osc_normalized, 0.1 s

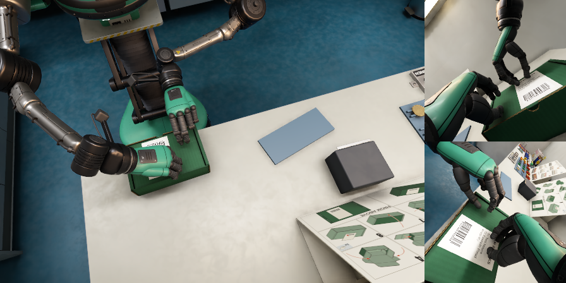R 599 17 935, 1 -1 -100, 3 100 -1, 18, tips 15 32 124, 21 64 125, 4 65 125, -13 66 121, -27 68 109. L 535 90 940, 66 0 -75, -75 0 -66, 19, tips 16 -32 124, 23 -65 125, 6 -65 125, -10 -40 66, -22 -39 59. Base. Camera 840 93 1565, -39 10 -92, 31 95 -2

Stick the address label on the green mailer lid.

[-0.001, -0.001, 0.044, 0.000, 0.000, 0.000, 0.69, -0.004, -0.033, 0.010, 0.000, 0.017, 0.007, 0.001, 0.007, 0.005, 0.000, 0.000, 0.000, 0.000, 0.000, 0.000, 0.000, -0.001, 0.052, 0.000, 0.000, 0.000, 0.05, 0.000, 0.007, 0.000, 0.000, 0.000, 0.000, 0.000, 0.000, 0.000, 0.000, 0.000, 0.000, 0.000, 0.000, 0.000, 0.000, 0.000, 0.000]
